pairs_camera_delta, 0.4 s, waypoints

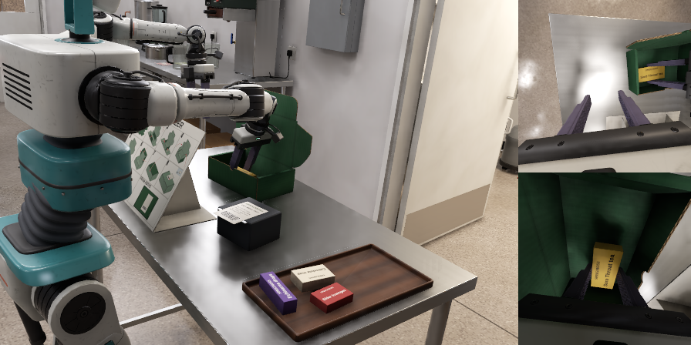R -65 -3 1555, -31 77 56, -73 18 -65, 54. L -202 -199 1640, 3 97 25, 68 16 -72, 62. Base. Camera 573, 7 -94 -34

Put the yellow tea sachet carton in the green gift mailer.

R: position x=-1 y=+9 z=+3 rotation rx=+0.2 ry=+0.2 rz=-0.2 grip=-2 | L: position x=+0 y=+0 z=+0 | base forward=+0 left=+0 turn_left=+0.0
